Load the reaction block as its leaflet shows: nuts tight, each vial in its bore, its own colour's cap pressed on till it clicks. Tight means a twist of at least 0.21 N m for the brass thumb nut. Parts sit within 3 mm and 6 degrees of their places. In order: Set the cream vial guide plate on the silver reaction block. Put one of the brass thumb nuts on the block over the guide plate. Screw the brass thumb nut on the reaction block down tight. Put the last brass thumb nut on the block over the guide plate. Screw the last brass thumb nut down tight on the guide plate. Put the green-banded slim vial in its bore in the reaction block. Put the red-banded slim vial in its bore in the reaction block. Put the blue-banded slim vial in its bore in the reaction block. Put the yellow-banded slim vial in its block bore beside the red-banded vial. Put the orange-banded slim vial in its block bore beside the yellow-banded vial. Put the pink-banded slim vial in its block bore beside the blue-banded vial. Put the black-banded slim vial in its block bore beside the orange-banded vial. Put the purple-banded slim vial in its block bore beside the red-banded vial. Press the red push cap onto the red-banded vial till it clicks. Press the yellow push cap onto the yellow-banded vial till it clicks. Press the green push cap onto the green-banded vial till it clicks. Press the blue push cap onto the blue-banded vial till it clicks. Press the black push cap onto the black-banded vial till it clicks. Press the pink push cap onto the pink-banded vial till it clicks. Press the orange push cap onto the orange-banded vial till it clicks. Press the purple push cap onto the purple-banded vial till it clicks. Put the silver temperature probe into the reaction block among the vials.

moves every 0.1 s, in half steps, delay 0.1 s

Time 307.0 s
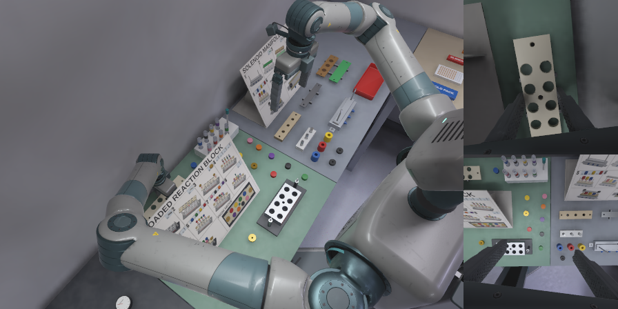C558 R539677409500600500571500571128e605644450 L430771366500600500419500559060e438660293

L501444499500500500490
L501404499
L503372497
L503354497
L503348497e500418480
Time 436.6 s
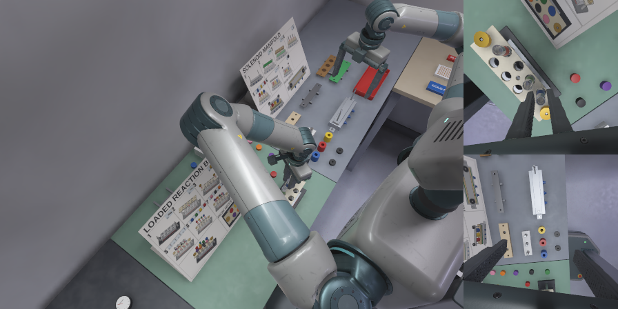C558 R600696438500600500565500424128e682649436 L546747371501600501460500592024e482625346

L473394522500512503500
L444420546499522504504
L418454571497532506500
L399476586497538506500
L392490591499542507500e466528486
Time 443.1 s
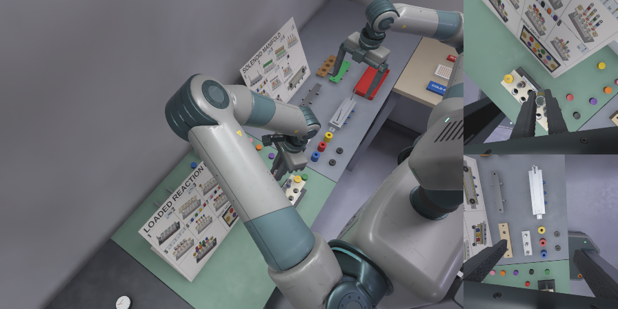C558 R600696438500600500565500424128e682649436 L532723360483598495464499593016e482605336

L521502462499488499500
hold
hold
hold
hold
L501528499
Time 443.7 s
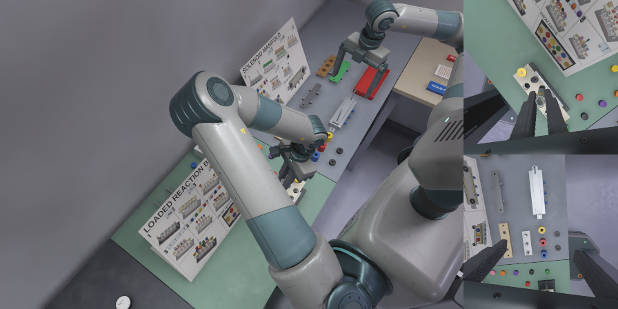C558 R600696438500600500565500424128e682649436 L535724356484598493460500591016e483605337

L501556499501500499500
L500578497e506556537
L499584499e508560538
L500580497e509558537
L501576496e509560534
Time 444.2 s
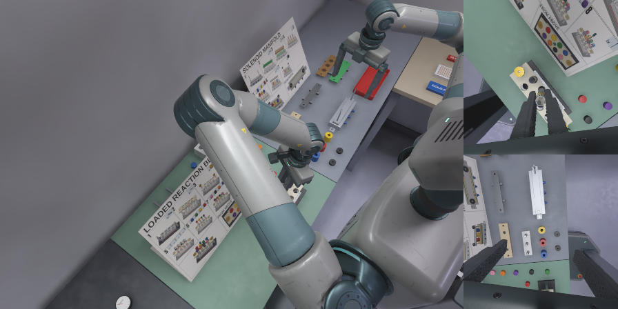C558 R600696438500600500565500424128e682649436 L535735356485599493459500591016e484614343

L501572496e505562530
L500570497e493572524
L500560497e483576517
L500550497e480572512
Le482550505
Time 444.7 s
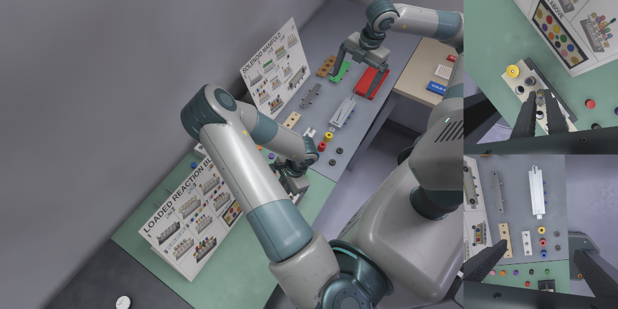C558 R600696438500600500565500424128e682649436 L535749356485599493460500591016e483627347

L500516497
hold
hold
hold
hold
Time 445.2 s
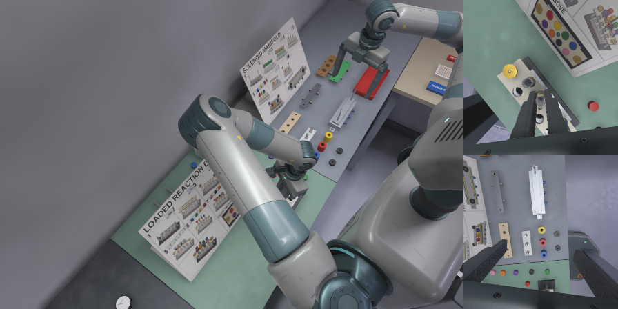C558 R600696438500600500565500424128e682649436 L535752356484599494459500591016e482630348

L500502497501500499515
L500502497501500499508
hold
L500498497
L500492497
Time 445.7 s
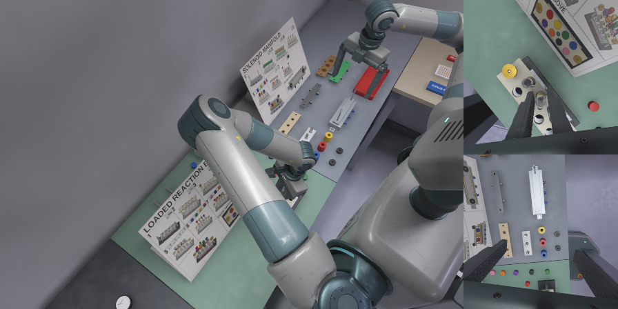C558 R600696438500600500565500424128e682649436 L535752356485599494459500591024e482631347

L500468497
L500436497
L499404504
L495388514e491412461
L484408551501500499500e487436465
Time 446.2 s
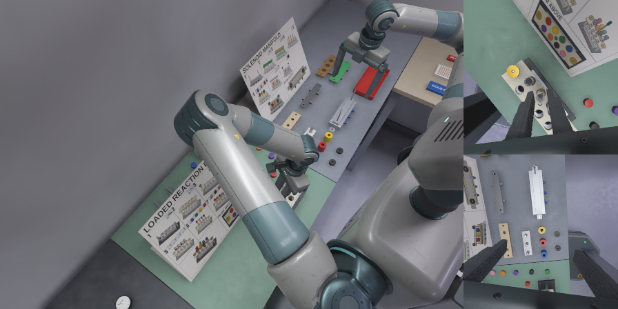C558 R600696438500600500565500424128e682649436 L534740357485599494459499591024e480621343

L473442588501500496505e484472476
L464474618501500493500e480510489
L458490632501500493496
L453496635504500493500
L448498634504498493500
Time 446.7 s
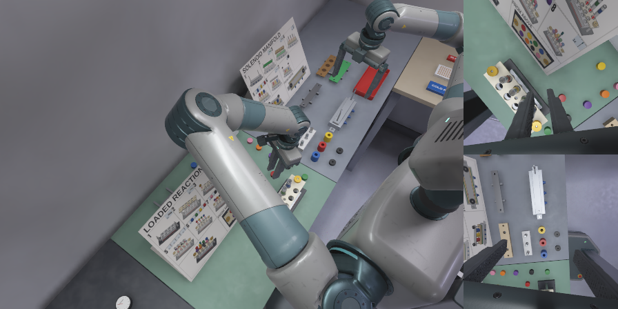C558 R600696439500600500565500424128e682649436 L528733378489599494459500591025e477620341

L438498630506498494500
L431498625506498494500
L420498620506500494500
L411500614506500494503e492550509
L403500609506500494500e494548509
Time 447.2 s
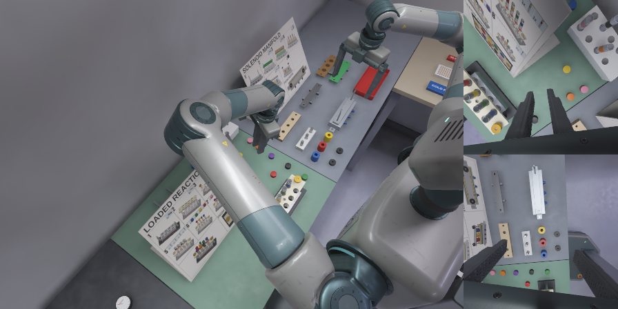C558 R600696438500600500565500424128e682649436 L515733403493600496459501591028e474630342

L395498602506500494500
L391498595506500494500
L387498588506500494500
L385504584506500494500
L391514578506500494505
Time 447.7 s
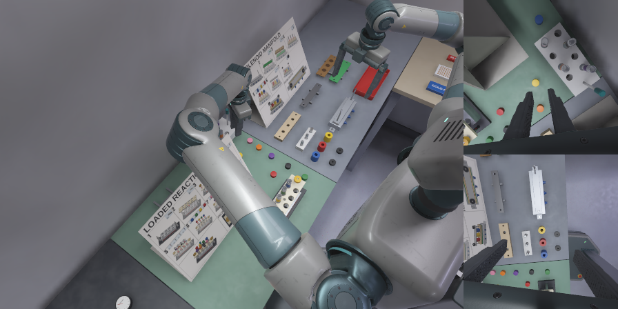C558 R600696438500600500565500424128e682649436 L494733422498600499459501591028e474640344

L417534556
L451552533503500500496
L479546513
hold
L497510497
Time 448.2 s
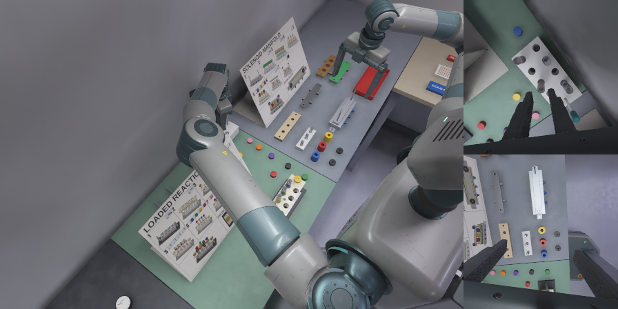C558 R600696438500600500565500424128e682649435 L483740430500600500459500591030e477650347

hold
hold
hold
hold
hold
L501516496
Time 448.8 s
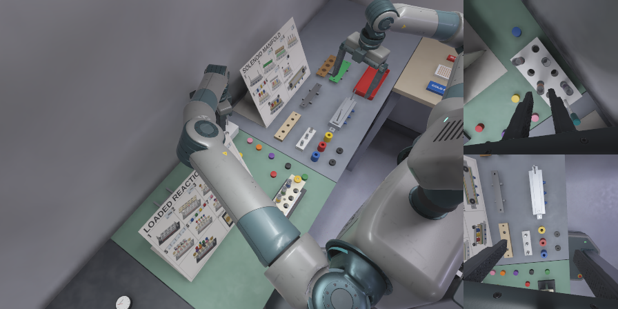C558 R600696438500600500565500424128e682649435 L483741430500600500459500591030e477650347

L501534496501498499500
L501550496
L500556497
L500552497
L500548497
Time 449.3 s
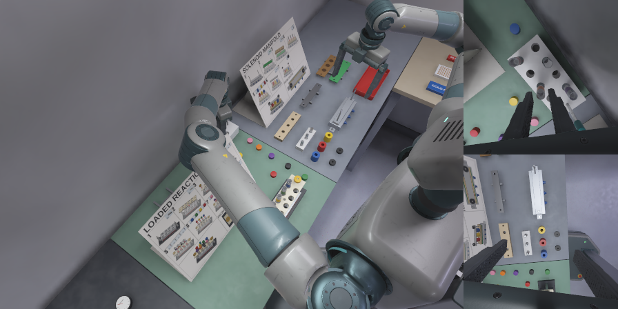C558 R600696438500600500565500424128e682649436 L483749430500600500458500591030e477656348

L501532496
L501518496
hold
L500500497500500500470
hold
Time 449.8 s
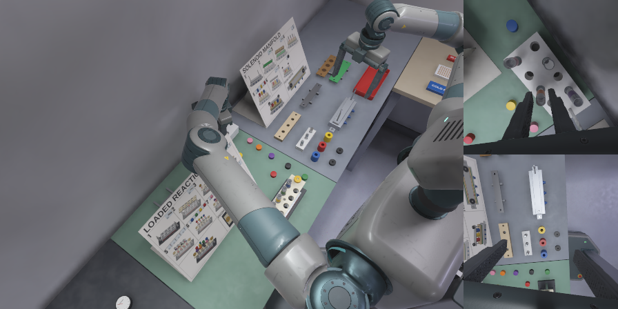C558 R600696438500600500565500424128e682649436 L483754430500600500458500591016e478659348

hold
hold
L500492497
L500466497
L501430496
L501392493e491430492
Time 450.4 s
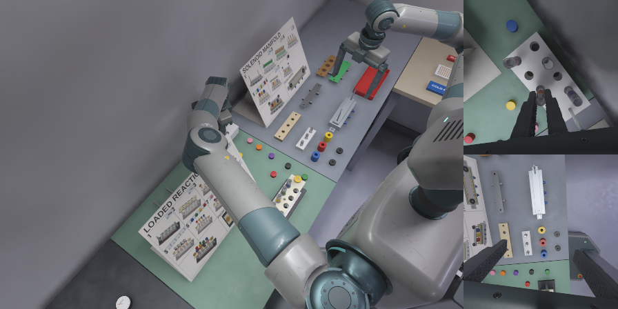C558 R600696438500600500565500424128e682649436 L483752430500600500458500591016e478657348

L510370487500502500500e491414492
L529364473500506500500
L555376455499510499500
L582406435499516499500
L603440419499520499500
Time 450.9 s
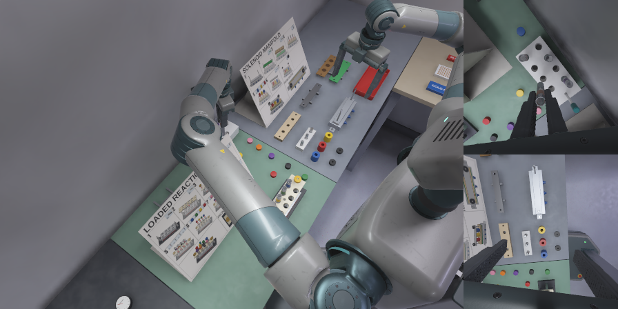C558 R600696438500600500565500424128e682649435 L488729426500600501461499592016e473638343

L616468409499522499500
L622486403499524499500e493450479
L620494396499524499500
L616498389499524499500
L607500381499524499500
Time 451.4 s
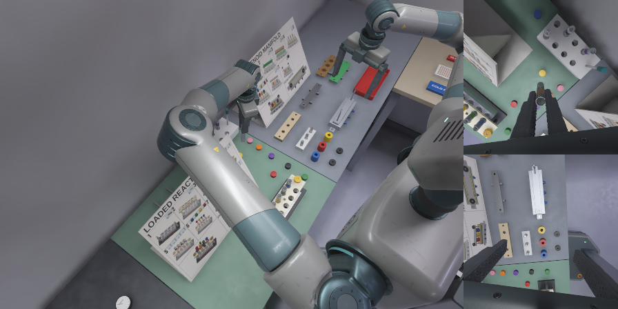C558 R600696438500600500565500424128e682649435 L510723409499600501475499597016e471627338

L600500374499524499500
L591500369499524499500
L583500363499526499500e498468484
L574500357499526499500e497470483
L567500353499524499500e497472483
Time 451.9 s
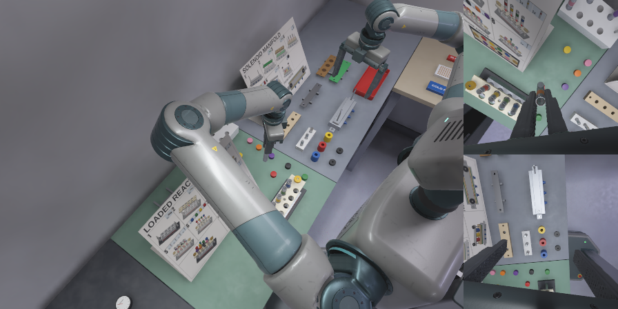C558 R600696438500600500565500424128e682649436 L528723386499600501491499600016e470619334

L561500351499524499500e500474486
L554500352499524499500e504476490
L549500363499522499500e507480496
L541500383497518500500e507488501
L528500419e507494504
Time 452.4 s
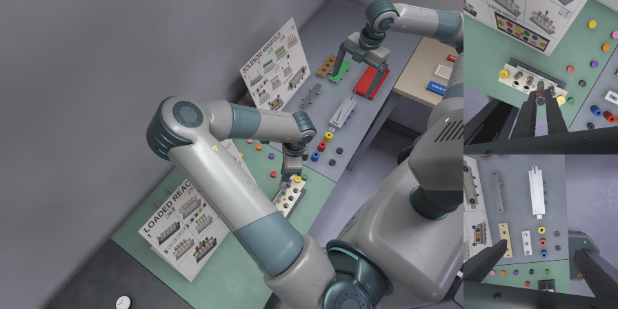C558 R600696438500600500565500424128e682649436 L539723359500600502507498600016e471614332

Le504500504
L507500479499504499500
L503500491499502499500
hold
hold
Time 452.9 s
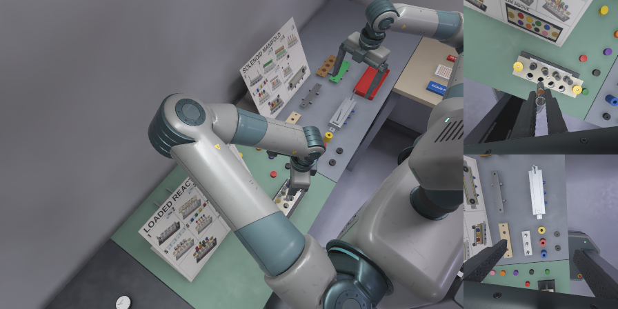C558 R600696438500600500565500424128e682649436 L542723351500600500511500599016e471614332

L501526496
L503556497501500499500
L503578497e502564533
L501586499e499570533
L500582497501500499500e500568528
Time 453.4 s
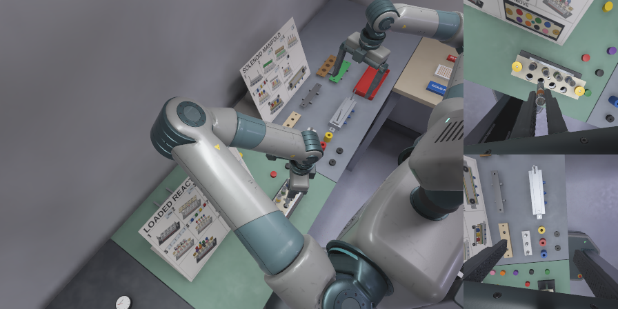C558 R600696438500600500565500424128e682649436 L542732351501600500511500599016e471622336

L501578496e500568525
L501572496e500564523
L501570496e502562521
L500560497500500500500
L500548497
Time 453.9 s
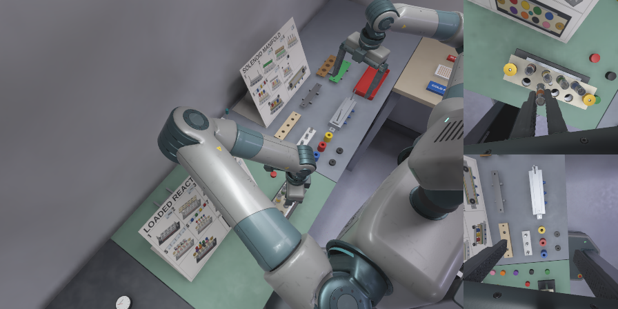C558 R600695438500600500565500424128e682649436 L543747351501600500511499599016e472634341

L500530497
hold
hold
hold
L500500497
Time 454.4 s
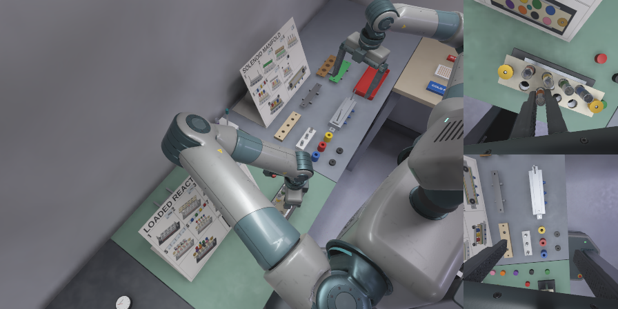C558 R600696438500600500565500424128e682649436 L543752351501600500511500599016e472638342

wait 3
L500500497500500500515
L500500497500500500508
hold
hold
L500482497
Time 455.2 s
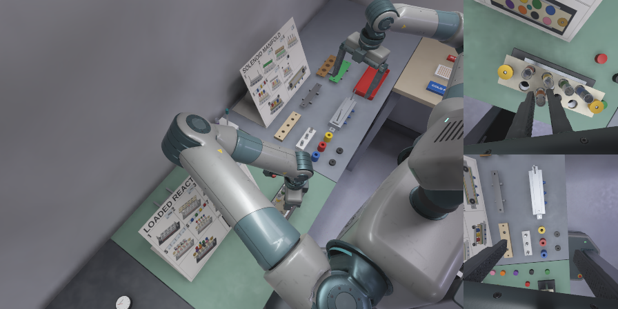C558 R600696438500600500565500424128e682649436 L543752351501600500511500599024e472638342

L500452497
L499416501
L496386510500496500500e495398465
L492384534500490500504
L483406572500480500500
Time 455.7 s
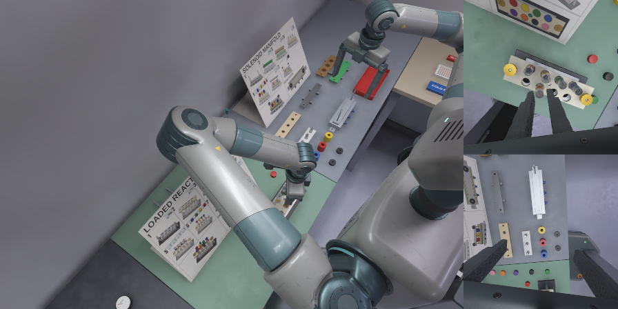C558 R600696438500600500565500424128e682649436 L542737353501600500509499600028e471625337

L475440606500470500500
L467468629500462500500
L464486641500460500500e510512515
L460494642500458500500e514522522
L453496641501458501503e517524525
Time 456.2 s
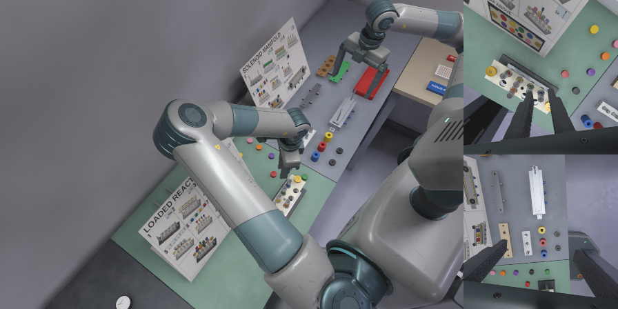C558 R600696439500600500565500424128e682649436 L536730377501600500486501599028e472622337

L440498637501456501500e514526522
L424498627501454501500
L406500615503452500497
L387498596503452500500
L372498577501452501500
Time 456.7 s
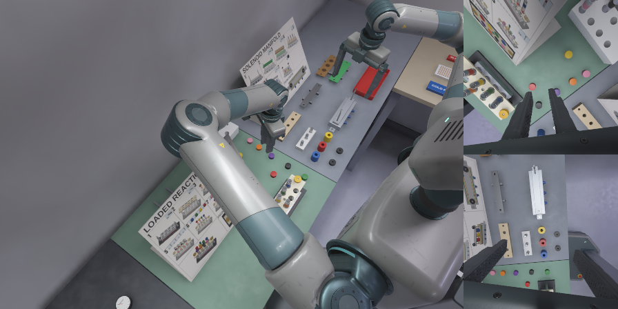C558 R600696438500600500565500424128e682649436 L521729402501600500457501590028e473628340

L361498557501454501500
L355498540503456503500
L350498528503456503500
L349500518501458501500
L350508514501460501505e470526479
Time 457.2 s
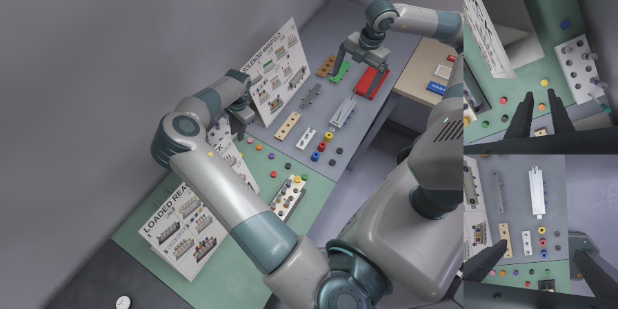C558 R600696438500600500565500424128e682649436 L494729411501600500432500573028e466633335

L356524513501462501500
L381546510500468503500
L419566505500478503497
L456562502
L482544499501494501500
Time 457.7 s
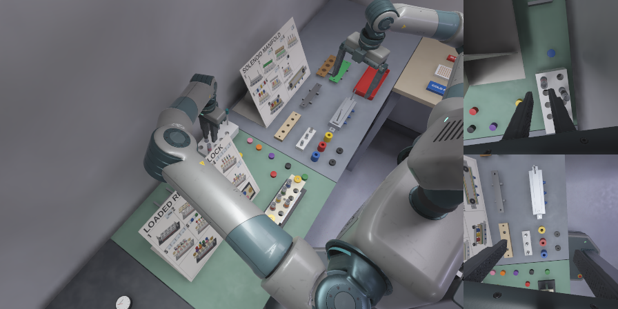C558 R600696438500600500565500424128e682649435 L473738413500600500419501558030e462641333

hold
hold
hold
hold
hold
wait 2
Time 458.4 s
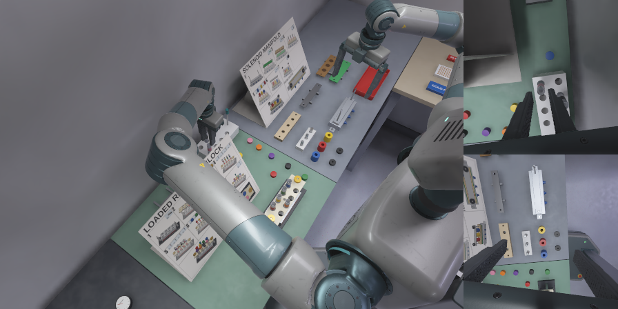C558 R600696438500600500565500424128e682649435 L472741413500600500418500557030e462643333

L500514497
L500532497
L500550497
L501556499
L503554497500502500500
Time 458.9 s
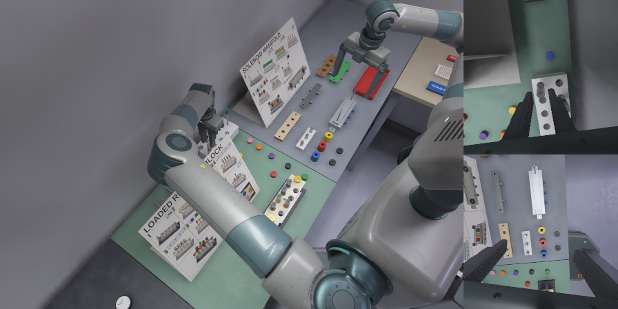C558 R600696438500600500565500424128e682649435 L472747413500600500418500557030e462647334

L503548497
L501532496
hold
hold
L500502497500500500470
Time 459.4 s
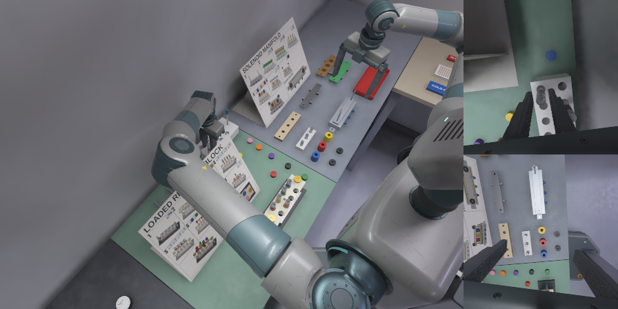C558 R600696438500600500565500424128e682649435 L472754413500600500419500558030e463651335

L500500497
hold
hold
L500494497
L500468497
L501434496
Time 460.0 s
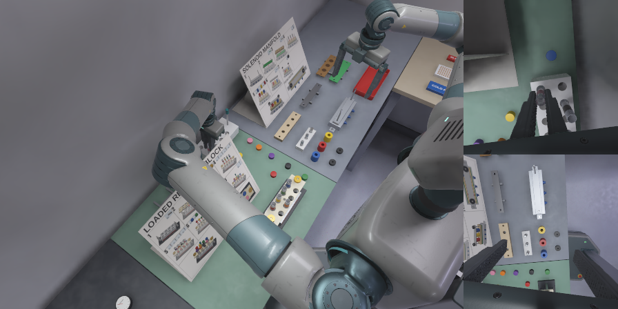C558 R600696438500600500565500424128e682649435 L472753413500600500419500558016e463651335

L501396496e498434490
L508372497500502500500
L530364498500508500500
L558372501500514500500
L592400503499524499500
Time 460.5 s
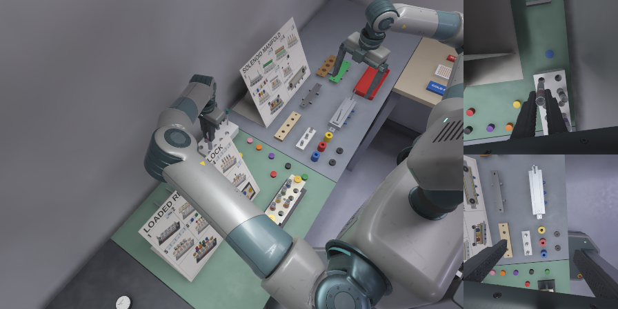C558 R600696438500600500565500424128e682649435 L475731414500600501420499561016e463636333

L619432504499532499500
L637464505499538499500
L646482505500540500500
L650492501500542500500e557486547
L651496493500542500500e559488546
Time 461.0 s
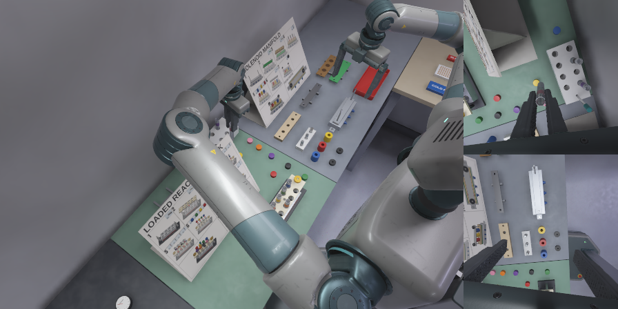C558 R600696438500600500565500424128e682649435 L501723415500600500437500578016e471629339

L648496477500544500500e553484537
L644498458500546500500e546486530
L635498436501548499500e533482518
L625498418500548497500e526478511
L609498397499546499500e511476500
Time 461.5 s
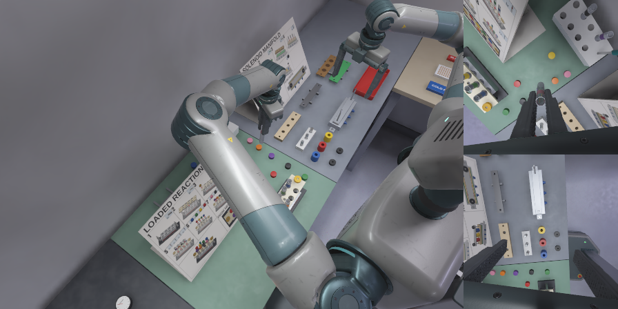C558 R600696438500600500565500424128e682649436 L528722408499600501464499593016e479625344

L594498380499544499500e506474494
L580498369499544499500e497476489
L572498363499542499500e498472487
L566498360499542499500
L562500362499540499500
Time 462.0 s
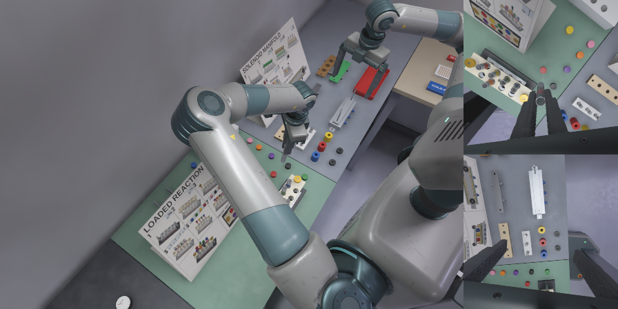C558 R600696438500600500565500424128e682649436 L544723384500600501492499600016e480618342

L555502375499536499500
L545504396499528499500
L530502429497520500500
hold
L505500483
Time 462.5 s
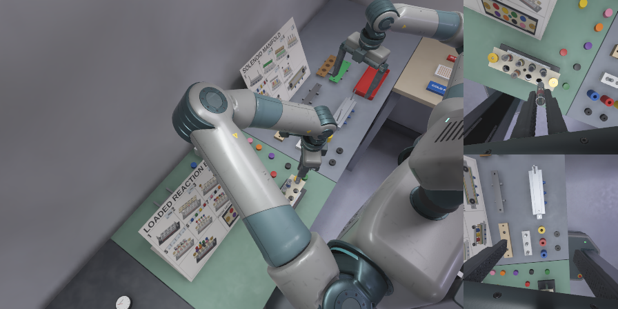C558 R600696438500600500565500424128e682649436 L553723366500600500511500599016e482616342

hold
hold
hold
L500526497501500499500
L501554499
L501578499500500497500e503556525
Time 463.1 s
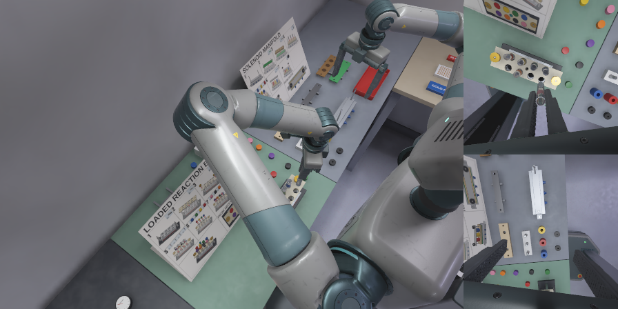C558 R600696438500600500565500424128e682649436 L553725365500600500512500599016e482618343

L501586499e509558528
L500582497e509556525
L501578496
L501572496
L500570497
